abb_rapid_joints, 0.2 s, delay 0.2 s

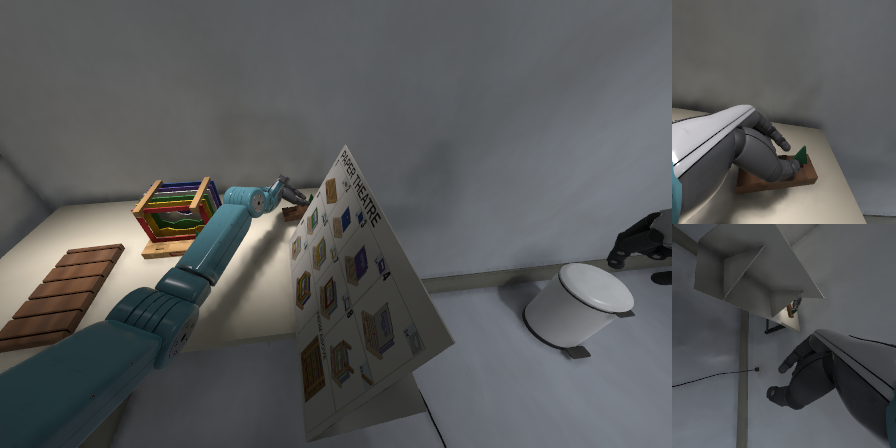R joints 52 87 -17 122 103 -69 -33, 454 -344 1013, 28 -16 -95, 47 88 -1, 14, tips 15 26 124, 15 67 126, 6 43 74. L joints 59 12 -17 57 29 -41 56, 785 192 831, 43 -67 -61, -83 -55 2, 8, tips 15 -30 124, 15 -63 125, 7 -43 74. Torso joints 207. Base. Camera 195 12 1268, 75 11 -66, 14 -99 0
T_ROB_R: MoveAbsJ [52.2,87.1,-17.2,122.4,102.5,-69.4,-32.6], vmax, fine, tool0;
T_ROB_R: g_MoveTo 14.3;
T_ROB_R: Set_thumb [15.0,25.9,124.3];
T_ROB_R: Set_index [15.1,67.2,125.5];
T_ROB_R: Set_middle [6.5,43.2,74.0];
T_ROB_L: MoveAbsJ [59.0,12.2,-16.9,56.8,29.0,-40.7,56.5], vmax, fine, tool0;
T_ROB_L: g_MoveTo 8.0;
T_ROB_L: Set_thumb [15.1,-30.3,124.2];
T_ROB_L: Set_index [15.2,-63.1,125.4];
T_ROB_L: Set_middle [6.7,-43.4,74.1];
Set_torso [206.7];
Set_base [0.0,0.0,0.0];

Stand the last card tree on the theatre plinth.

T_ROB_R: g_MoveTo 14.6;
T_ROB_R: Set_index [14.9,66.6,125.5];
T_ROB_R: Set_middle [6.4,43.1,74.0];
T_ROB_L: MoveAbsJ [60.4,10.1,-17.3,52.8,27.8,-38.2,56.5], vmax, fine, tool0;
T_ROB_L: g_MoveTo 0.0;
T_ROB_L: Set_thumb [15.1,-36.0,124.2];
T_ROB_L: Set_index [16.5,-55.3,125.5];
T_ROB_L: Set_middle [6.6,-43.4,74.1];
Set_base [0.0,0.1,0.0];
